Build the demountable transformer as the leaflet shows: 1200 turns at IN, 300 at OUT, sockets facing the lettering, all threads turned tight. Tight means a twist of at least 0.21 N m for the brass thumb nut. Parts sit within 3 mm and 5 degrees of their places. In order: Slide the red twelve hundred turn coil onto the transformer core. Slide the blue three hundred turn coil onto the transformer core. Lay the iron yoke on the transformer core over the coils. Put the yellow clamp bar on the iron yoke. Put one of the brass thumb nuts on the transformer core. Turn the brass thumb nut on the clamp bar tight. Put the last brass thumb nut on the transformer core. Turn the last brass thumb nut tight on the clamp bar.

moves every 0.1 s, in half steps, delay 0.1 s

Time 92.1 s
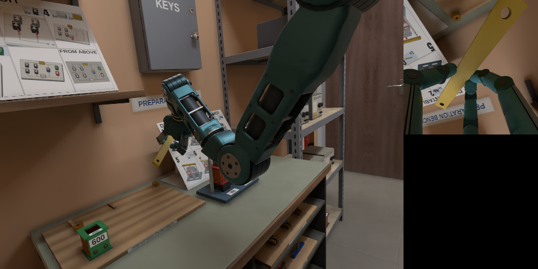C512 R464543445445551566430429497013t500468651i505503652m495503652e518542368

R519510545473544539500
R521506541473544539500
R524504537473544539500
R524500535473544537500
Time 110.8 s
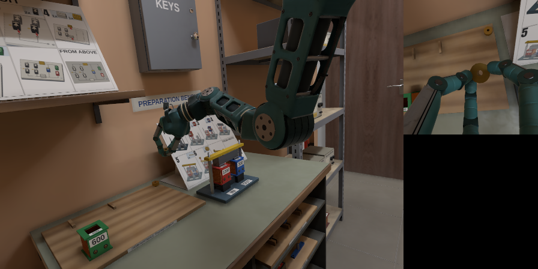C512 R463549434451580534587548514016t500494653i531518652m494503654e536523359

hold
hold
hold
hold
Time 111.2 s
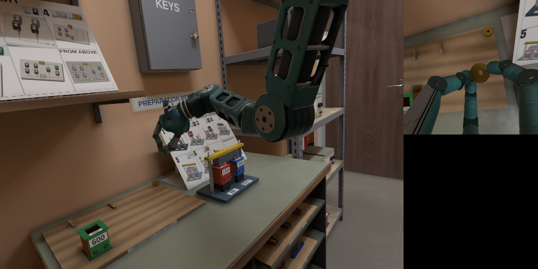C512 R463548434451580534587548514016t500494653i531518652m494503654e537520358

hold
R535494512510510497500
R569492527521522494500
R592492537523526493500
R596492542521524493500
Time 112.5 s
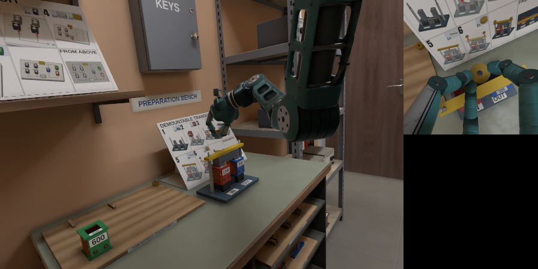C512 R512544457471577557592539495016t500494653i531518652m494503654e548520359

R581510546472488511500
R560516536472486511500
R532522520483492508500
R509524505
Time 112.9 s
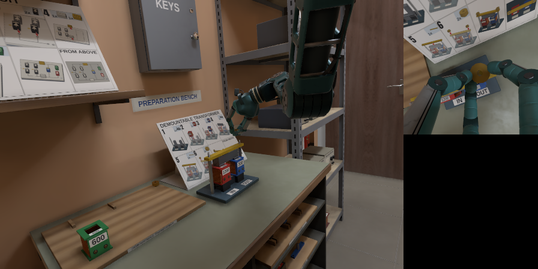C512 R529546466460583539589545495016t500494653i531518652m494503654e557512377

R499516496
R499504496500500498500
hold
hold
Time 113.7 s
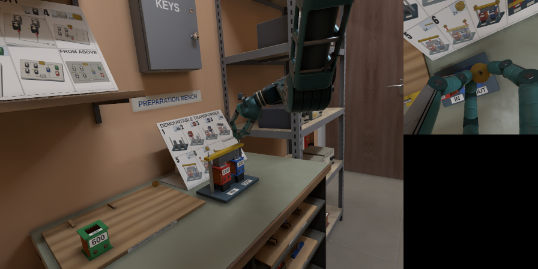C512 R530550466459584536589546494016t500494653i531518652m494503654e558511379

R498510500
R500508502
R502508500
R502508500
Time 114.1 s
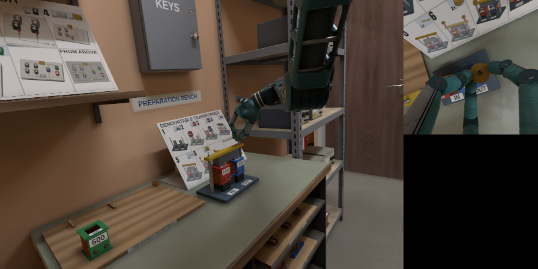C512 R530552466461586533590544493016t500494653i531518652m494503654e557510381

hold
hold
hold
R500504500498500500500
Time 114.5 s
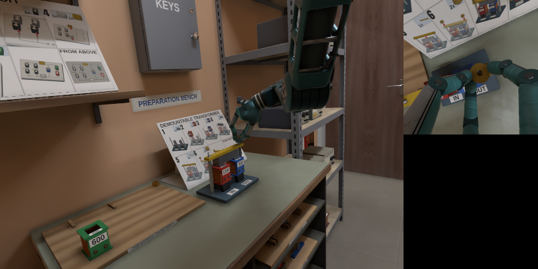C512 R530553466461586533589544493016t500494653i531518652m494503654e558510381

R500508500
R500508500498500500500
R500506500
hold
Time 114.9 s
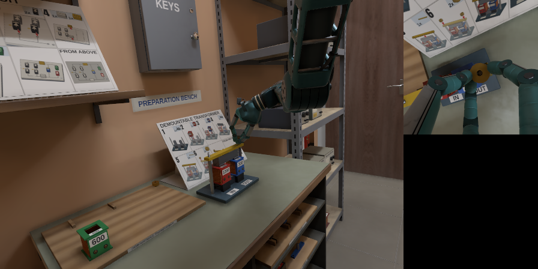C512 R530555466461586532590544492016t500494653i531518652m494503654e558509381

hold
Rt500498499i506503500m500500499
Rt500496499m496502500
Rt500496499i506503500
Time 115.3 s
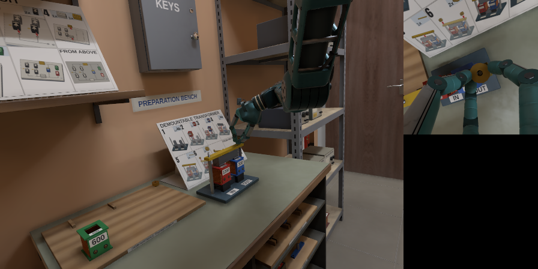C512 R530555466461586532590544492019t500493653i533519652m493504654e558509381

Rt500496499i505503500m496502500
Rt500496499i502501500m496502500
Rt500496499i499500500m496502500
Rt500496499m496502500
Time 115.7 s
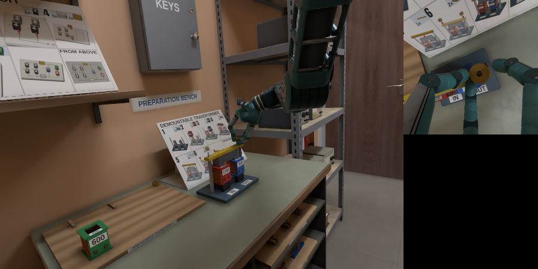C512 R530555466461586532590544492028t500488652i538522652m489506653e558509381

Rt500496499m496502500
Rt500495499m496502499
Rt500493500m496502499
Rt500492501m496502499
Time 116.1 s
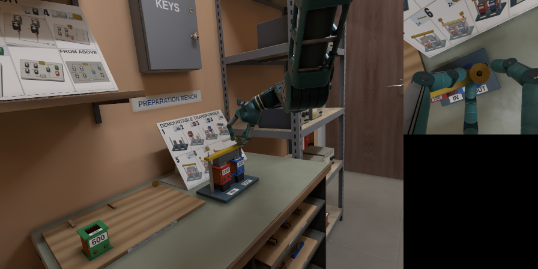C512 R530555466461586532590544492035t500482650i537521652m485509653e558509381

Rt500491501m496502499
R500500500t500492502i489493500m491505500
R505496509495496493500
R510492517490494485500
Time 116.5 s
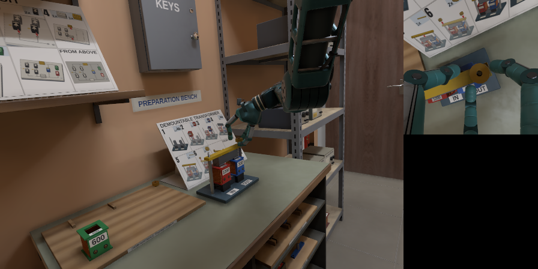C512 R530555466461586532590543492043t500472652i532519652m478512652e558509381

R508492519485492478500i494497500
R506494517483490474500
R499494512480486467500i499500500
R495498507476486463500
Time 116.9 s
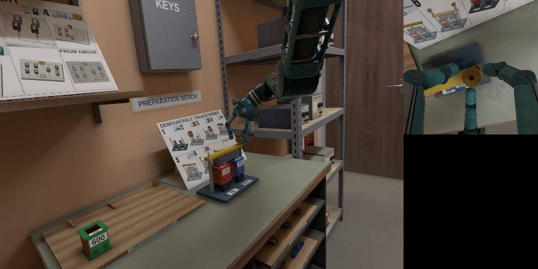C512 R532554470474595519596527495042t500471653i525514653m474515652e557502391

R491502505475486461500
R494506503476486463500
R496504501487492476500
hold
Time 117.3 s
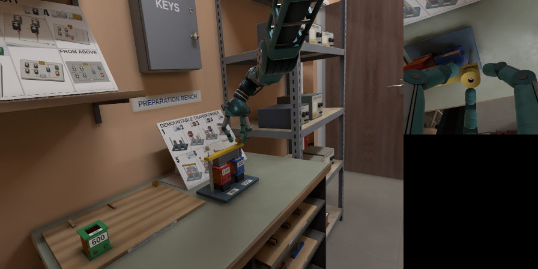C512 R532555470496600502600504501042t500471653i525515652m474515652e551487404

R502500498500500500500
hold
hold
Rt500503500i498499500m502499500
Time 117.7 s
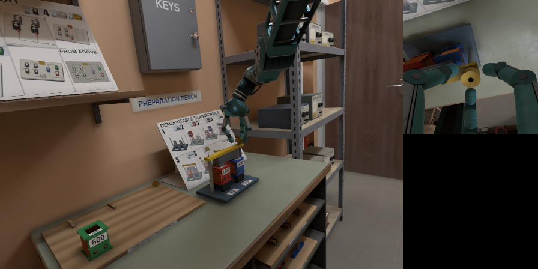C512 R532555470500600500600500502042t500471653i525515652m474515652e550485405

R498502502500502500500t500505500i496498500m504498500
Rt500505500
R500500498500502500500t500505500i496498500m504498500
R500498498500504500500t500505500i496498500m504498500
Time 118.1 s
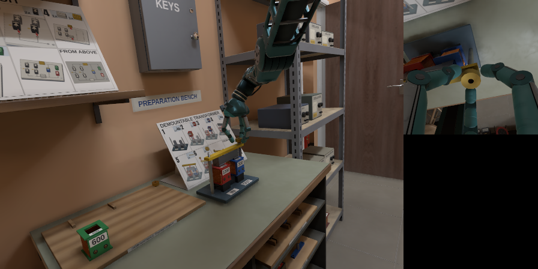C512 R532555470500600500600500501034t500476653i522513652m477513652e549485405

R500500498500506500500t500505500i496498500m504498500
R500500500500508500500t500505500i496498500m504498500
R500500500500516500500t500501500i499500500m504498500
R500502500500548500500t500502499i498499499m501499499
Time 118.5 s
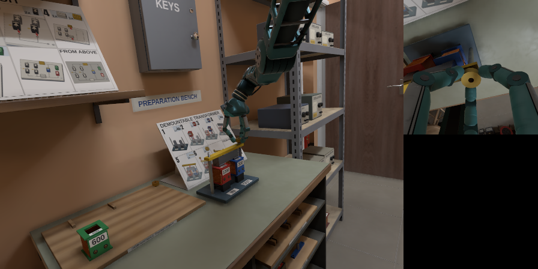C512 R532555470500600500600500496026t500480653i519511653m481511653e549487404

R500502500500582500500t500511494i486492493m513493493
R500500500500604500500t500521489i476486485m524486485
R500500500500612500500t500527485i470482479m530483479
R500500500500614500500
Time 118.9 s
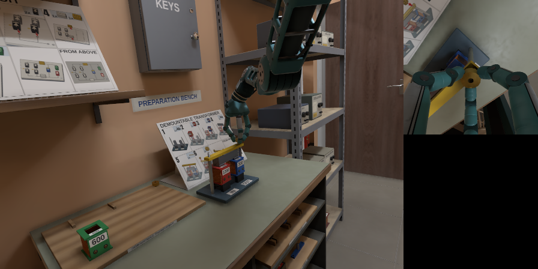C512 R532555470500600499580500440023t500481652i517510652m483510652e548498395

R498498500500612500500
R498498500502578500500i472484480
R498498500502534498500m528483480
Rt500525487i473484482m527484482
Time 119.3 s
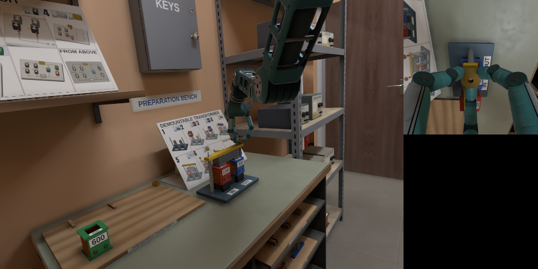C512 R532555470499600500527500404022t500481652i517510651m483510651e544505388

R500498502500500500500t500519491i480488488m520488488
Rm520488488
R500498500t500520490i479487487m521487487
Rt500523488i476485484m524485484
Rt500517491i481489489m519488489
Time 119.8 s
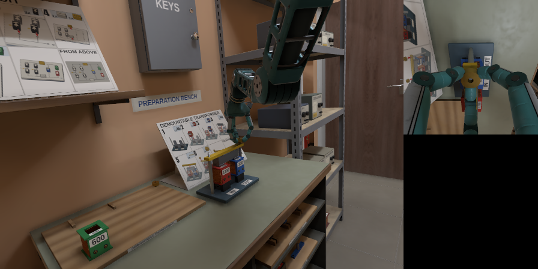C512 R532555470500600500526501404022t500481652i517510652m483510651e544505388

R500498500498498500500t500507497i492495496m508495496
R500498500498494500500t500499500i501500500m499500500
R500498500498490500500t500499500
R500500500498484498500t500498500i501501500m499501500
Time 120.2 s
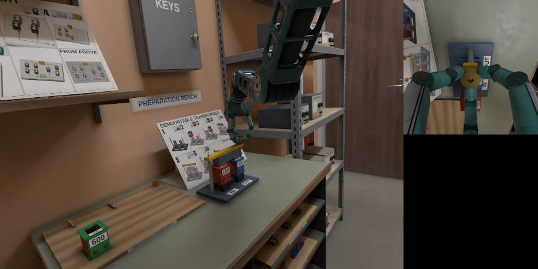C512 R532555470500600500529500404026t500479653i518511652m481511652e544504388

R498500502491454495500t500498500i501501500m499501500
R498500502483414490500t500495500i503502500m497502500
R498500504482392484500t500492500i507504500m494503500
R496502501484386482500t500494500
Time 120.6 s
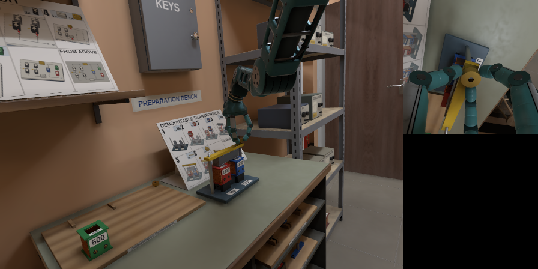C512 R532555470507599493566490426032t500475653i521512652m479512652e544499394

R494498499488386480500i504502500
R496496498494384479500
R497496496500384486500
R499498494501384494500
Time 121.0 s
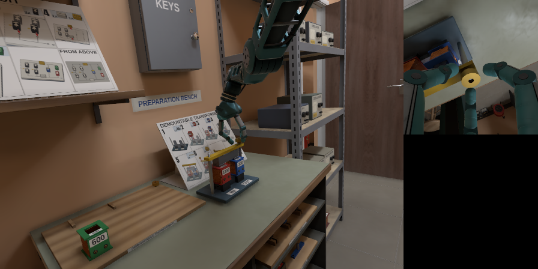C512 R531555470526596500596474500042t500470653i526515652m475514652e541486404

R502498496500386498500
R505500495498386498500
R506500497498386500500
R504500497500384500500
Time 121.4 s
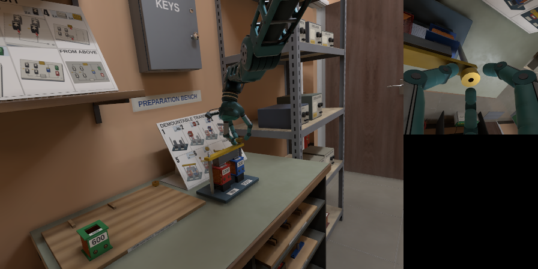C512 R532554470519596521564472571042t500471653i526515652m475514652e540484406

R504500499500386500500
R502500498500386500500
R502500500500386500500
R502500500500384498500
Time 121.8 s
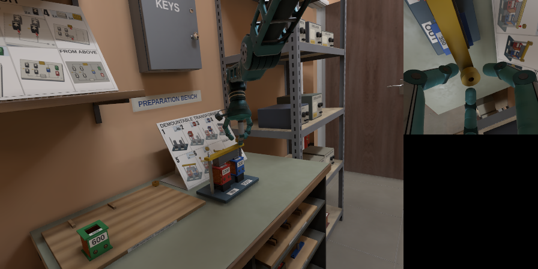C512 R532554470497596528491472596042t500471653i526515652m475514652e540483406

R502500502500384498500
R502500502500384498500
R502498502500386500500
R500500502500386500500
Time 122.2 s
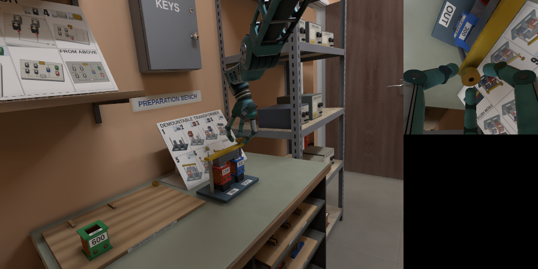C512 R532554470477596517423472557042t500471653i526515652m475514652e540483406

R500500504500386498500
R500500504500384498500
R498500504500384500500
R498500504502386500500
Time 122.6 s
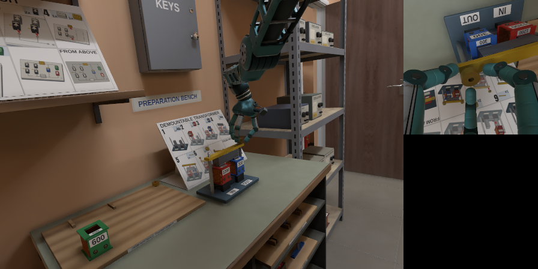C512 R532554470473596494406472481042t500471653i526515652m475514652e540483406

R498500504502386500500
R498500502502386500500
R496500501500386500500
R496500501500388500500
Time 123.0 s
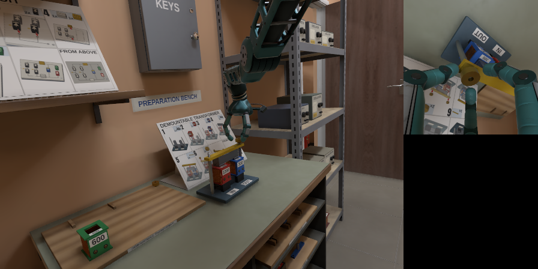C512 R532554470486596476451472417042t500471653i526515652m475514652e540485405

R498500504502422500500
R502500502502468500500
R502500498
hold
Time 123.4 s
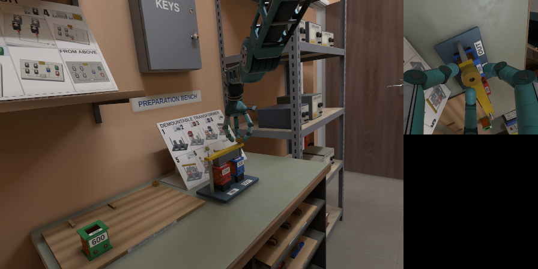C512 R532554471498596472492472404042t500471653i526515652m475514652e540485405

hold
Rt500502500i499499500m501500500
R500502500500504500500t500506500i496498500m503498500
hold
R500502500500506500500t500506500i496498500m503498500
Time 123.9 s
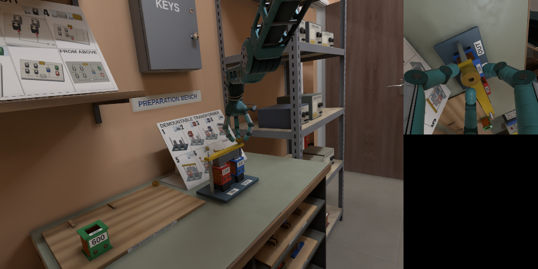C512 R532555470498596473491472404039t500473653i525514652m476514652e540486404

R500500500500508500500t500506500i496498500m503498500
R500500498500518500500t500503500i496498500m503498500
R502500496500556500500t500500499i496498500m503498500
R504502497498596500500i496498500m503498500
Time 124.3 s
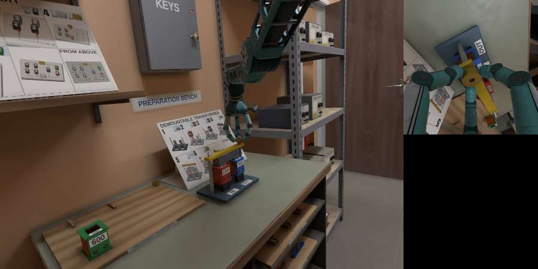C512 R532555471495596473484473405029t500478653i520512652m480512652e540485404

R504500497500618500500i500500499m503498501
R502498496500622500500t500502500i499499500m501500500
R502500496500622500500t500506498i495497497m505497497
R500500496498622500500t500510496i489494495m509495494
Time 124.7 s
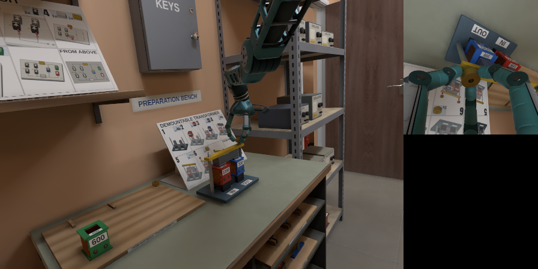C512 R532555470477596484422472444028t500476653i519511652m481511653e540485404

R500500496498622498500t500510496i487492494m512493494
R499498496500624498500
R499498496500622500500
R499498496500622502500
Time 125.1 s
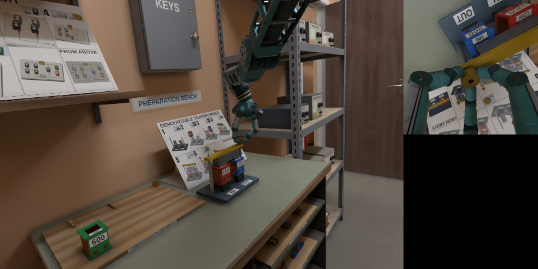C512 R532555470474596508407472525024t500479652i517510652m482510652e540484405

R498498498498622502500
R496498498498622500500
R496498498500622500500
R496498500500622502500
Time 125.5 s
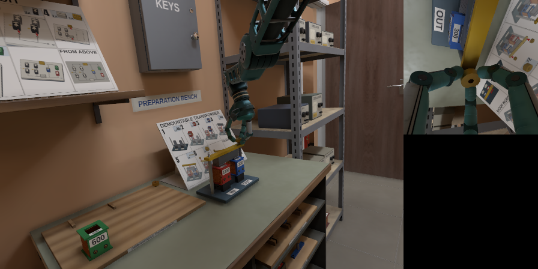C512 R532555470489596525461473588024t500479652i517510652m482510652e540482406

R496498500500624502500
R496498500500624502500
R496498501500622500500
R498498502502622502500
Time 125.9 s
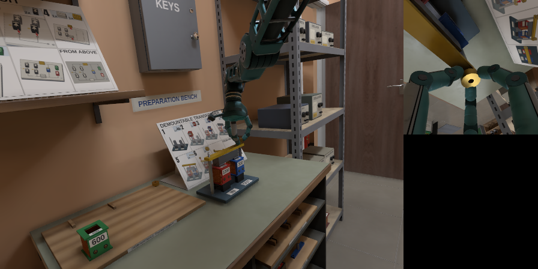C512 R532555470513596524544472586024t500479652i517510652m482510652e540482406

R498498502502624500500
R498498502502624500500
R500498504502624500500
R500498504502622502500
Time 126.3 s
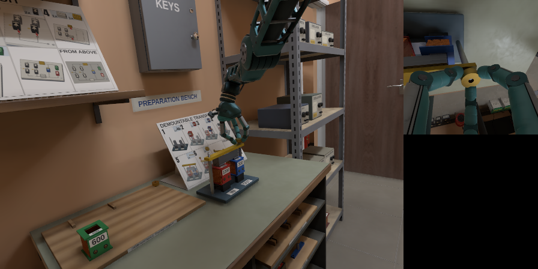C512 R532555470528596505594472520024t500479652i518510652m483510652e540483406

R501498504502622500500
R502498502502624498500
R502498502502624498500
R502498502502616498500
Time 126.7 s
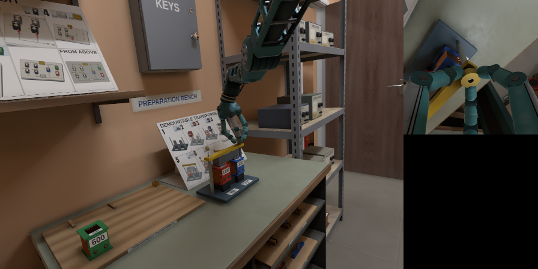C512 R532555470521596481575472440024t500478652i517510652m483510652e541484405

R500498502504574500500
hold
R498498502502504498500
R498498502
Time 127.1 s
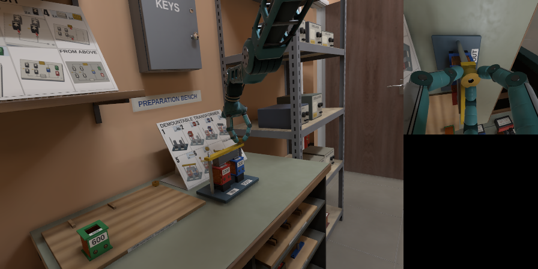C512 R532555470508596474532473409024t500478652i517510652m483510652e541486404

hold
Rt500507497i491494495m508495496
R498496502500496500500t500502499i497498499m503498499
R498494502500492500500t500499500i501500500m499500500
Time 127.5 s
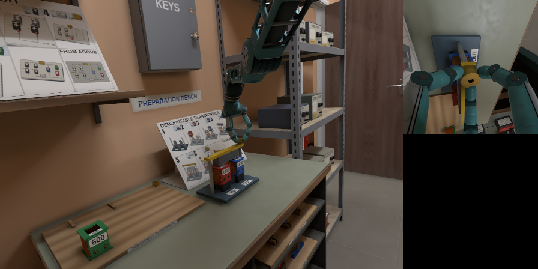C512 R532555470509596474532472409024t500478652i517510652m483510652e540486404

R498494502502490500500t500499500m499501500
R498496500502480498500t500498500i501501500m498501500
R498498498500442498500t500498500i501501500m498501500
R496498498500402500500t500494500i505503499m495503500
